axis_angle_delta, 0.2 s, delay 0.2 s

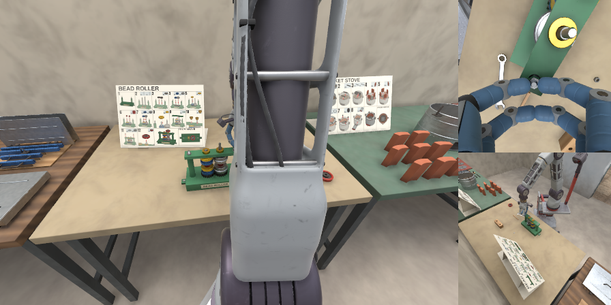R 558 -355 145, 0 0 -100, 94 -34 0, 7, tips 18 -12 131, 18 12 131, -18 6 129, -18 -6 129. Head -56 37. Camera 283 118 530, 45 -66 -60, -82 -57 0

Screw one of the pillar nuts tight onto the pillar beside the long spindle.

position: -1.1 1.2 -0.1; rotation: -0.01 0.00 -1.00 55.9; gripper: 0.0; thumb: 0.0 1.0 -0.6; index: 0.0 -1.6 -0.9; middle: 0.0 -1.1 -0.7; ring: 0.0 1.1 -0.7
head: 0.1 0.0
